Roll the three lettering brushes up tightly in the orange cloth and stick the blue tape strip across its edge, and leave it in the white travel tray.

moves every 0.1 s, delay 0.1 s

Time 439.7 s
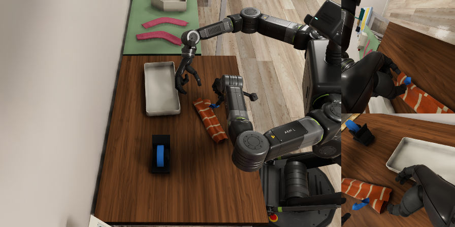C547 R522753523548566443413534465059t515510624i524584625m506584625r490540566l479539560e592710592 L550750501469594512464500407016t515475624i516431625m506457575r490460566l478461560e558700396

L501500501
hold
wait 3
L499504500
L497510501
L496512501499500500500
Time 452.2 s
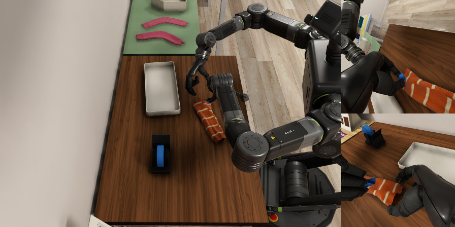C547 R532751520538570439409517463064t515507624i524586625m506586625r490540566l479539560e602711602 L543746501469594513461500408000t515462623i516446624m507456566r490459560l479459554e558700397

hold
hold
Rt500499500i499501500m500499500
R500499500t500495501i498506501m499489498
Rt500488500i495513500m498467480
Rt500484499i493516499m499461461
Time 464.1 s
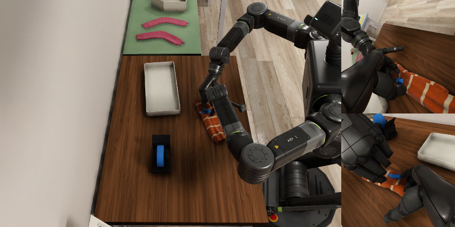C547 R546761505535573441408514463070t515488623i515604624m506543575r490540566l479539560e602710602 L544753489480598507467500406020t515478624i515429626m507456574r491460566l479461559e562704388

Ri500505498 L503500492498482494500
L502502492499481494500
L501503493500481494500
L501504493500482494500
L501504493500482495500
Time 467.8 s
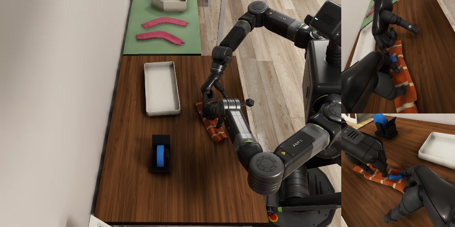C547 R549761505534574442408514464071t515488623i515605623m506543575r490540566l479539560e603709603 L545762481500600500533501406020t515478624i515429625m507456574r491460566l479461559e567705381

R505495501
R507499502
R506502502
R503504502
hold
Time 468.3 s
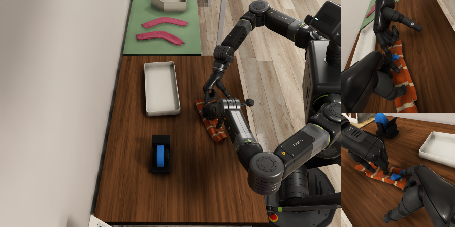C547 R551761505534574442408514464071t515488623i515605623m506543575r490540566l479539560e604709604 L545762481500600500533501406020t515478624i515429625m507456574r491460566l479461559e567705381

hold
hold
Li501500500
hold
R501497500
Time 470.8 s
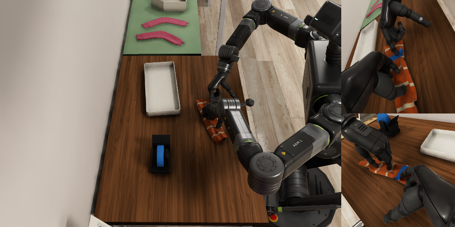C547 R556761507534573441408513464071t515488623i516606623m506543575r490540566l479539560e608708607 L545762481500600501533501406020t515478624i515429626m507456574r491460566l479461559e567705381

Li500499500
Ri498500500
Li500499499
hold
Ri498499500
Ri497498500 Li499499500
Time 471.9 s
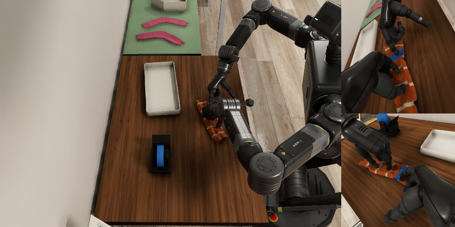C547 R556761507533573441408512463070t515488623i515604624m506543575r490540566l479539560e608708607 L545762481500600500533501406014t516473624i516431625m507456572r490460564l478460558e567705381

Ri498492502 Li500502500m500500497r500500497
Ri498492502 Li500501500r500499498l500499498
Ri498492502
Ri498492501 Lm500500501r500499500
Ri498493501 Lt500501500r500500501l501501501
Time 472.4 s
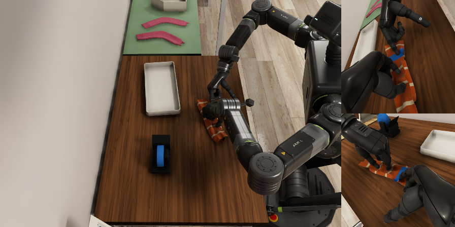C547 R556760506533573441408512463068t515488623i516600625m506543575r490540566l479539560e608708607 L545762481500600500533501406013t515472624i516432625m507456569r490459561l478460555e567705381

Lm500500502r500500502l501501502
hold
Ri498495501 Lm500500502r500500502
Ri498494501 Ll500500501
Li499500500
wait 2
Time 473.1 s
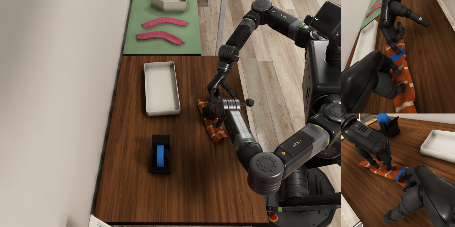C547 R556760506533573441408512463067t515488623i516598626m506543575r490540566l479539560e608708607 L545762481500600500533501406014t515473624i515431625m507456572r490460564l479460558e567705381

hold
Lm499500501
Ri497494501
Lr500500501
hold
Ri498494501
Ll500500501
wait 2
Ri498495500
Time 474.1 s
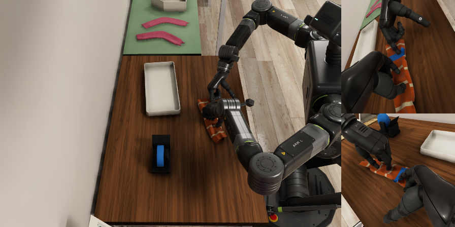C547 R556760506533573441408512463067t515488623i515597626m506543575r490540566l479539560e608708607 L545762481500600500533501406014t515473624i515431625m506457573r490460565l478461559e567705381

hold
Ri497499500
Ri497500500
hold
hold
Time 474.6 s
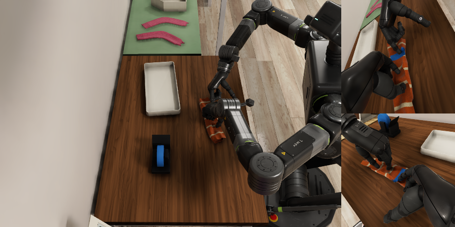C547 R556760506533573441408512463066t515488623i516594626m506543575r490540566l479539560e608708607 L545762481500600500533501406014t515473624i515431625m506457573r490460565l478461559e567705381

hold
Ri497501499
hold
Ri497502499
hold
hold
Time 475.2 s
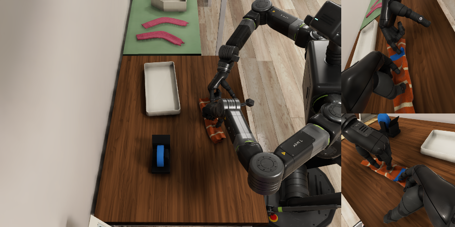C547 R556760506533573441408512463067t515488623i515597626m506543575r490540566l479539560e608708607 L545762481500600500533501406014t515473624i515431625m506457573r490460565l478461559e567705381

Ri497499500
hold
hold
Ri498499500
hold
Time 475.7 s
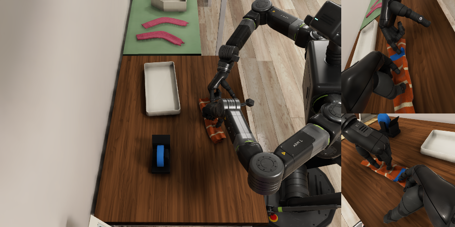C547 R556760506533573441408512463066t515488623i515596626m506543575r490540566l479539560e608708607 L545762481500600500533501406014t515473624i515431625m506457573r490460565l478461559e567705381

hold
hold
hold
hold
hold
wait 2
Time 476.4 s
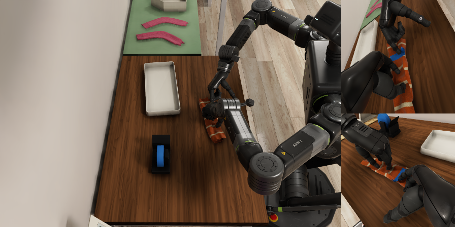C547 R556760506533573441408512463066t515488623i515596626m506543575r490540566l479539560e608708607 L545762481500600500533501406014t515473624i515431625m506457573r490460565l478461559e567705381

R502499501502500498500
R502497501i498500500
R503498501
R505500502
R504504502
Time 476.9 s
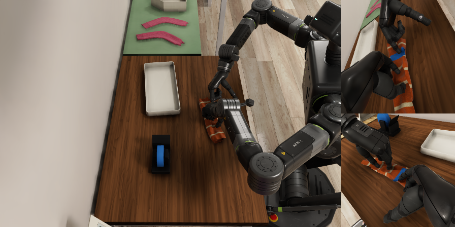C547 R557760507535574442408514463067t515488623i514597626m506543575r490540566l479539560e608708607 L545762481500600501533501406014t515473624i515431625m506457573r490460565l478461559e567705381

R503506501
R502503500i499499500
R503501500
R504501501
R505502501
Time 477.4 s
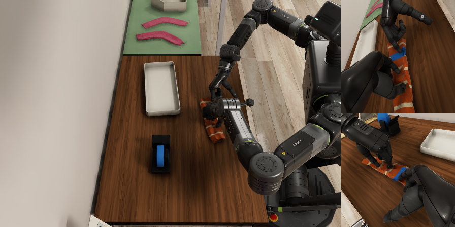C547 R558760507534574441408513464068t515488623i516598626m506543575r490540566l479539560e609708608 L545762481500600500533501406014t515473624i515431625m506457573r490460565l478461559e567705381

R504504501i497498500
R503506501
hold
Ri496498500
hold
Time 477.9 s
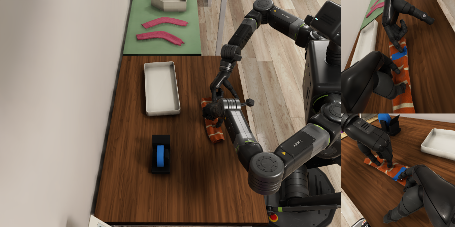C547 R559761507533574441408512463067t515488623i517598626m506543575r490540566l479539560e610708608 L545762481500600500533501406014t515473624i515431625m506457573r490460565l478461559e567705381

Ri495498500
hold
hold
R502502500503500497500i494499499
R502499499503500496500
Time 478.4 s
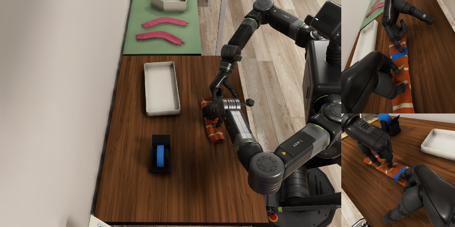C547 R559761507533574441408512463067t515488623i517597626m506543575r490540566l479539560e610708608 L545762481500600500533501406014t515473624i515431625m506457573r490460565l478461559e567705381

R502497497i494499499
R502497497
R502498498i497497500
Ri499497501
Ri500497501
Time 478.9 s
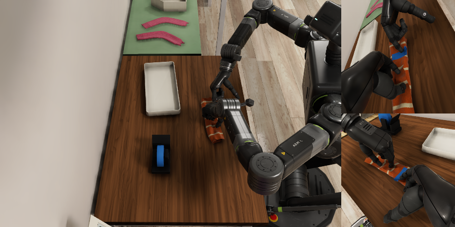C547 R559759506535574443408516463067t515488623i512598625m506543575r490540566l479539560e608707607 L545762481500600501533501406014t515473624i515431625m506457573r490460565l478461559e567705381

Ri501496501
Ri501497501
Ri501497501
Ri501498500
R501499499i501499500
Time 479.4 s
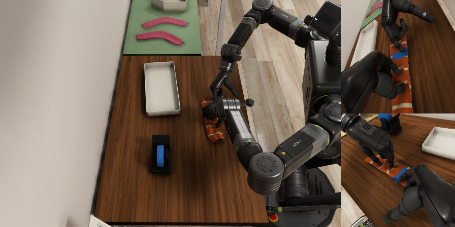C547 R559759507536574443408516464066t515488623i514596626m506543575r490540566l479539560e608707607 L545762481500600500533501406014t515473624i515431625m506457573r490460565l478461559e567705381

Ri501500500
Ri501501500
Ri501500500
Ri501500500
Ri500507499
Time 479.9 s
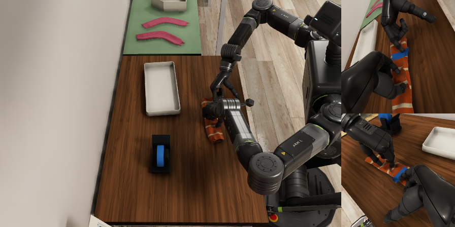C547 R559759506536574443408516464066t515488623i515596626m506543575r490540566l479539560e608707607 L545762481500600500533501406014t515473624i515431625m506457573r490460565l478461559e567705381

Ri500509498
Ri500508498
hold
hold
hold
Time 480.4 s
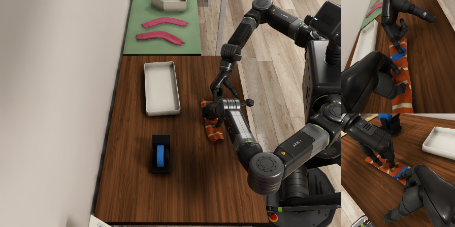C547 R559759506536574443408516464071t515488623i515605624m506543575r490540566l479539560e608707607 L545762481500600500533501406014t515473624i515431625m506457573r490460565l478461559e567705381

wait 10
R501498501
R500496501499500501500 L501501500
hold
hold
hold
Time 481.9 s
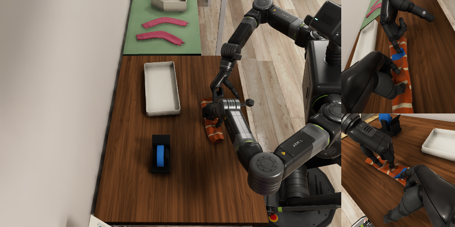C547 R559758507535574442408515463071t515488623i515605624m506543575r490540566l479539560e609707608 L545762481500600501533501406014t515473624i515431625m506457573r490460565l478461559e567705381

R503501498499500501500
R505501496
R506501497
R507501499 L501501499
R507501500
R507501500
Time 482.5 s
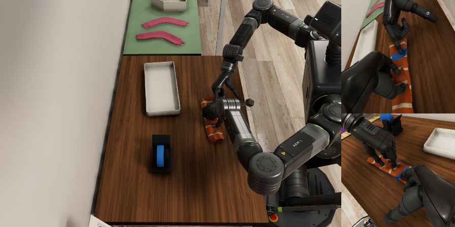C547 R561759506535573442408514463071t515488623i515605624m506543575r490540566l479539560e610707608 L545762481500600501533501406014t515473624i515431625m506457573r490460565l478461559e567706381

R505501500
R502502501
R501503501
R501502500
R501501500
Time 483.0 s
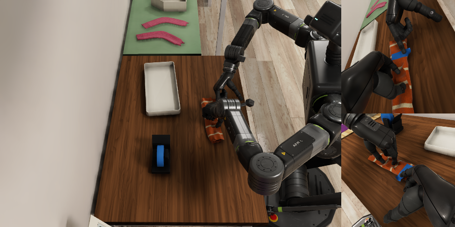C547 R563761506535573441408514463071t515488623i516606624m506543575r490540566l479539560e610708609 L545762481499600501533501406014t515473624i515431625m506457573r490460565l478461559e567706381

Ri499500500
hold
hold
R501500499
R502501498i498500500
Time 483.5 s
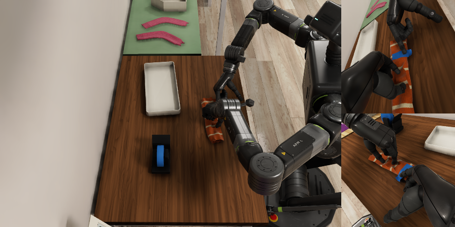C547 R563761506534573441408514463071t515488623i516606624m506543575r490540566l479539560e610708609 L545762481499600501533501406014t515473624i515431625m506457573r490460565l478461559e567706381

R503501498
R504501498
R504502498
R504503498e499497499
R503503498500500501500
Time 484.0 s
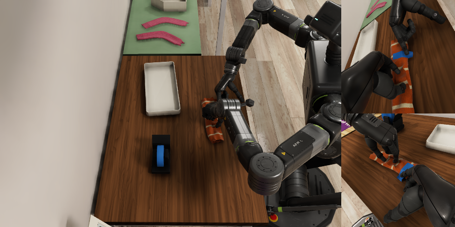C547 R564763505535573441408514463071t515488623i514605624m506543575r490540566l479539560e610708608 L545762481500600501533501406014t515473624i515431625m506457573r490460565l478461559e567705381

R502503499
R501503499
R499502499
Ri501501500
hold
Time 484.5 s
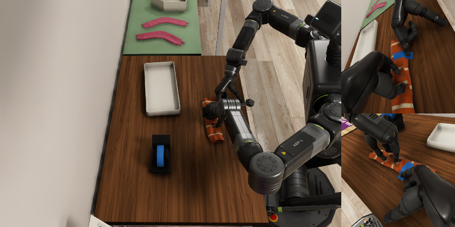C547 R564764505534574441408513463071t515488623i514605624m506543575r490540566l479539560e610708608 L545763481500600501533501406014t515473624i515432625m506457573r490460565l478461559e567705381

hold
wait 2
R499499500500500499500
R498498500
R498498500501500499500i500502499
Ri500503499
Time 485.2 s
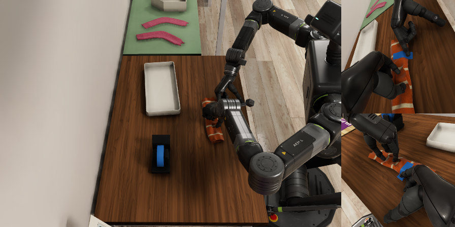C547 R564764505535573442408514463070t515488623i516604624m506543575r490540566l479539560e609708608 L545763481500600501533501406014t515473624i515432625m506457573r490460565l478461559e567705381

R501496500
R502492500i499505498
R501488501i499505498
R500486502
R499485503i500501500
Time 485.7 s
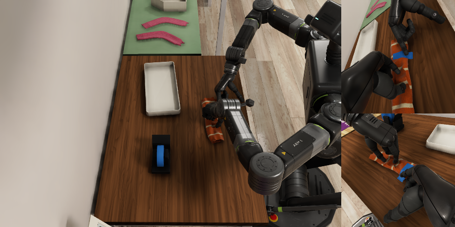C547 R564760505535574442408515464071t515488623i515607623m506543575r490540566l479539560e610706608 L545763481500600501533501406014t515473624i515432625m506457573r490460565l478461559e567705381

R498485503i500499500
R499490502
hold
R501499500
hold
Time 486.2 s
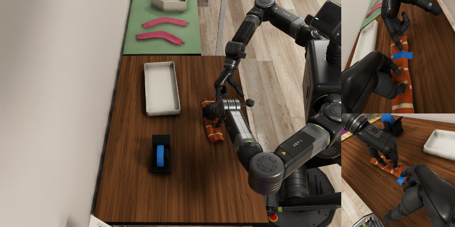C547 R563756506535574442408515464071t515488623i515606623m506543575r490540566l479539560e611705609 L545763481500600501533501406014t515473624i515432625m506457573r490460565l478461559e567705381

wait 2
R502506499499500501500
R503512499
R503512500
R501508500
R499506500
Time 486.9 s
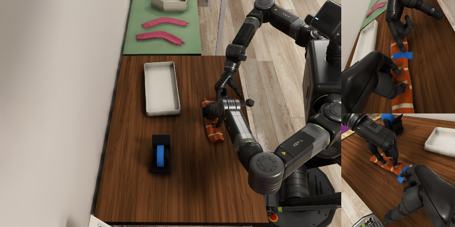C547 R564760506534573441408514463071t515488623i515606623m506543575r490540566l479539560e611708609 L545763481500600501533501406014t515473624i515432625m506457573r490460565l478461559e567705381

R499505500
hold
R500500500
hold
hold
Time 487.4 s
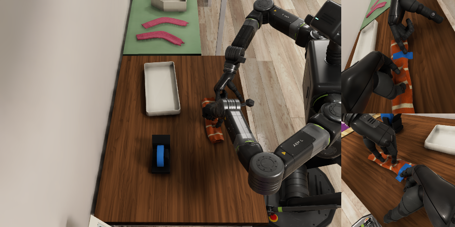C547 R563762506534573441408514463071t515488623i515605623m506543575r490540566l479539560e611708609 L545763481499600501533501406014t515473624i515432625m506457573r490460565l478461559e567705381

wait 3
R500502500
R499503500i500499500
Ri500498501 L501501500
R500501500i500497501
Ri500497501
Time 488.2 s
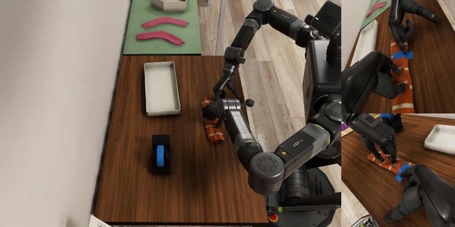C547 R563763506534573441408513463070t515488623i516604624m506543575r490540566l479539560e611709609 L545763481499600501533501406014t515473624i515432625m506457573r490460565l478461559e567705381

Ri499496501
hold
Ri499497500
Ri499500500
Ri500502499
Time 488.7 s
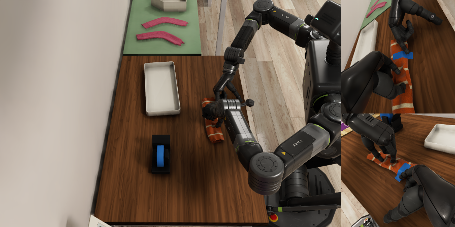C547 R562763506534573441408514463067t515488623i515598625m506543575r490540566l479539560e610709608 L545763481500600501533501406013t515473624i515432625m506457573r490460565l478461559e567705381

R502498500i500506499 L501499500
R504495499501500500500i500507498 L501493499
R505490499i500506498e500491500 L501485496499499500500
R503485499e500489500 L501481484499494500500t500505500i500497500m500500502r500500501l501500501
R500481499i500503499 L502482470500489500500
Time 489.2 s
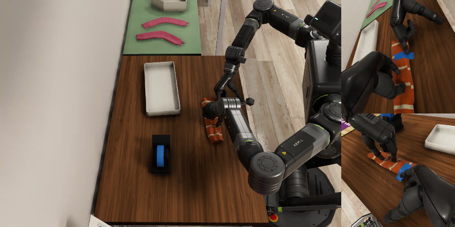C547 R564761506534574442408514464070t515488623i515603625m506543575r490540566l479539560e611706609 L545759479500600500535500406014t515473624i515431625m506457573r490460565l478461559e569703379

R496481498503501501500i500503499 L501485458500485500500
R492484496506503502500 L501487452500483500500
R490490494510504504500 L501488449500483500500
R489496494513505505500 L501488450500483499500
R488498494515506505500 L501487450499482499500
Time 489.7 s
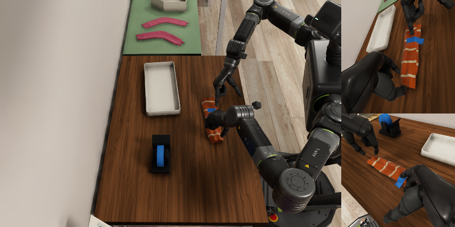C547 R560754504529581449406514469070t515488623i515604624m506543575r490540566l479539560e605698605 L545752455500600500560500420020t515478624i515429625m506457575r490460566l479461560e590703361

R488498494515507506500 L501488451499482500500
R489498493514507506500e479480476 L501488451499483500500
R489498493514507506500 L501488451499483500500
R488498493515507506500 L501487451499483500500
R488499493515506506500 L501488455500484500500
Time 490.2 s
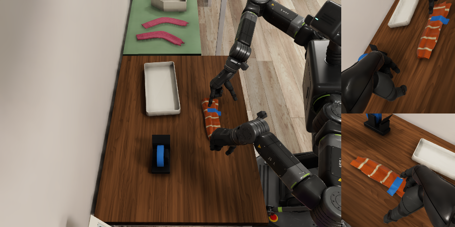C547 R552754501515594470402510485070t515488623i515604624m506543575r490540566l479539560e594688592 L545746429500600500583500444020t515478624i515429625m506457575r490460566l479461560e614706351

R489499493515506506500 L501492472500490500500
R489499494515506506500 L501497490
R488499494514507506500
R489499494513506505500
R494499496509504503500
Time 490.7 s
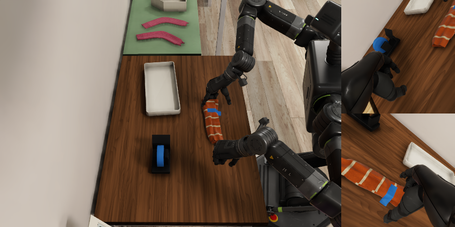C547 R545754499502600495400502498070t515488623i515604624m506543575r490540566l479539560e585682575 L545743418500600500589500454020t515478624i515429625m506457575r490460566l479461560e620706350

hold
hold
hold
hold
hold
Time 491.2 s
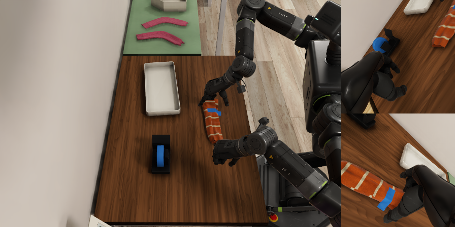C547 R544754498501600501400501501070t515488623i515604624m506543575r490540566l479539560e584681572 L545743418500600500589500454020t515478624i515429625m506457575r490460566l479461560e619706350

L501499501
hold
L501498502
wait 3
Ri501502499
Ri503502500m500501511
Ri506502500m499512532
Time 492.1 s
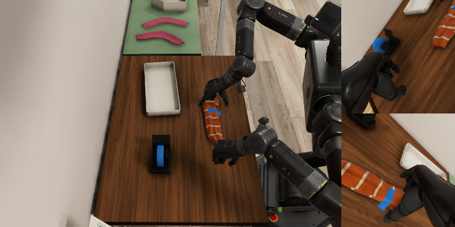C547 R544754498501600501400501501070t515488623i516603625m506543577r490540566l479539560e584681572 L545743419500600500589500454020t515478624i515429625m506457575r490460566l479461560e619706350

Ri507503500m499542547
R501499501i506501500m500555539
Rm502550518
Rm502528503
Rm501512499
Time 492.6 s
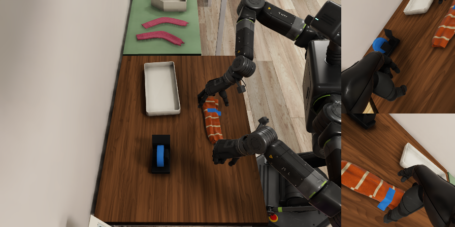C547 R544754498501600501400501501096t515488623i524605624m506602626r490540566l479539560e584681572 L545743419500600500589500454020t515478624i515429625m506457575r490460566l479461560e619706350

hold
hold
R501502501t500507502i500498501m500498500
R500505501t500510501i500492501m500492500
R500507501t500509501i500488501m500488500
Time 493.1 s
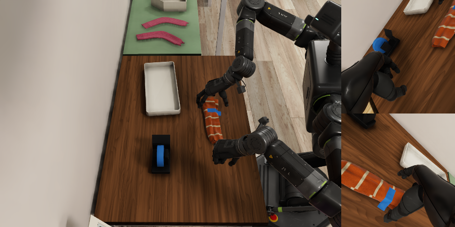C547 R544755498501600501400501501094t515493624i524602625m506603625r490540566l479539560e584682572 L545743419500600500589500454020t515478624i515429625m506457575r490460566l479461560e619706350

R500506501499499501500t500505500i500489500m500488500e499503500
R500506501t500505500i500496500m500495500e499502498
R500506501t500502500i500501500
R500506501t500507500i500499500m500498500r500500498l500500499
R500508501t500502500m500498500r500500499l501500500
